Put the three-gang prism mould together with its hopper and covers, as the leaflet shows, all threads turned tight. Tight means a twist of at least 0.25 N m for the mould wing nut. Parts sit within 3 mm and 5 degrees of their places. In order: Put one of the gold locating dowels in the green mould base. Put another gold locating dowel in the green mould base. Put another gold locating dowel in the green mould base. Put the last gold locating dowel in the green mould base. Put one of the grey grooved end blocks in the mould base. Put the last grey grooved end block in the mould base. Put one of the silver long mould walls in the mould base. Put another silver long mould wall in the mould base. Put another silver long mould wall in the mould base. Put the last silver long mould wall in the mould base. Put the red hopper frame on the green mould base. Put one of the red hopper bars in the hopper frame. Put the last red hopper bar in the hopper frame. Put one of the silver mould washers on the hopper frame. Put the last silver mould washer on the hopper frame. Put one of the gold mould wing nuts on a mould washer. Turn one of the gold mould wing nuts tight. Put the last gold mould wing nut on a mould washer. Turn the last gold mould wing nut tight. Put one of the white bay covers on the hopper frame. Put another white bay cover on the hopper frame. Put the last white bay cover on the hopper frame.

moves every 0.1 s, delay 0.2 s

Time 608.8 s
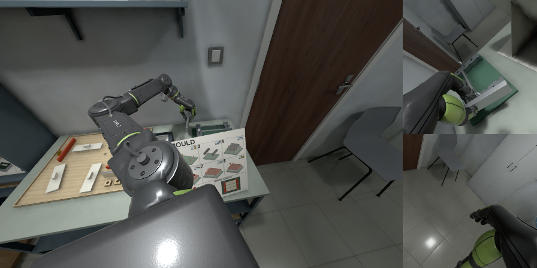C543 R612555173500600500591500542096t515488623i521606624m504606625r487607622l472604602e563552107 L482612400501600499400501497005t515463624i524443625m507443625r490457556l478458551e428562335 E566543

L511498497500509500500
L516498495500513500500
L519499494500516500500t503481493i498509497m499510494
L520499493500518500500
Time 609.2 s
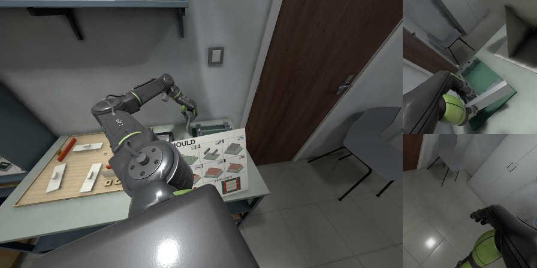C543 R612555173500600500591500542096t515488623i521606624m504606625r487607622l472604602e563552107 L486612399501600499400501509005t515463624i524443625m507443625r490457556l478458551e431561338 E566543

L520499493500518500500
L521500493500518500500
L521500493500518500500
L521500493501518500500
